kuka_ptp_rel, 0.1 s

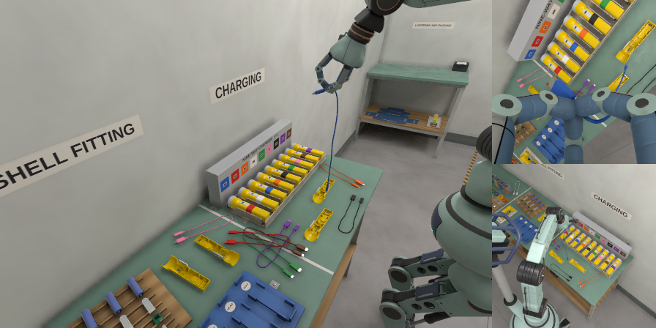R joints -27 -4 93 -14 61 -155, 452 173 452, 41 4 -91, -91 -8 -41, 0, tips 0 -6 132, 8 4 133, -8 4 133. Torso joints 268. Base. Camera 198 924 679, 51 -68 -53, -81 -58 -4

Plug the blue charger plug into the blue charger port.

; hold
